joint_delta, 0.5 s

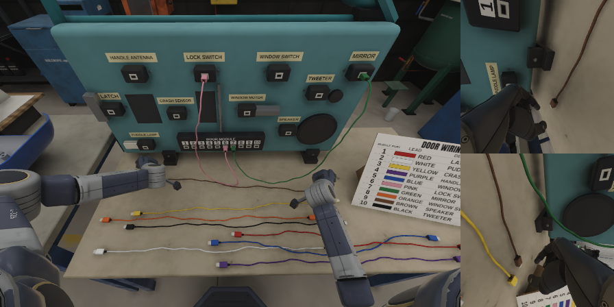R joints 71 15 -74 90 -28 -56 -5, 505 -393 64, 4 -71 -70, 100 6 -1, 14, tips 15 26 124, 15 67 126, 6 43 74, -10 41 66, -21 39 59. L joints 43 73 -123 77 15 -67 58, 568 370 67, 2 71 -70, -100 4 1, 14, tips 15 -26 124, 15 -67 126, 6 -43 74, -10 -40 66, -22 -39 59. Torso joints 590. Base. Head 0 48. Camera 112 0 710, 67 0 -75, 0 -100 0

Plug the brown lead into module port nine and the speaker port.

R431539526460497475571499t500501501i500500500m500500500l499500499 L452490520403537529487499t500500500i500500500m500500500r500500499l501500499 B500500500 E501500
